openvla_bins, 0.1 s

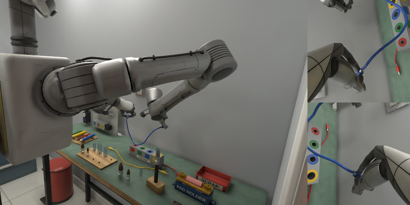R 62 133 986, 45 84 31, -19 -24 95, 1, tips 18 39 122, 19 63 124, 7 49 67, -11 46 60. L -161 87 1127, -7 54 84, -100 -4 -5, 2, tips 18 -37 122, 19 -62 123, 7 -49 67, -11 -47 60. Base. Camera 567, 6 -97 -22

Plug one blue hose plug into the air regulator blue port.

123 127 130 128 114 126 0 128 128 128 128 128 128 128 128 128 128 128 128 130 128 126 128 140 130 0 128 128 128 128 128 128 128 128 128 128 128 128 128 128 128
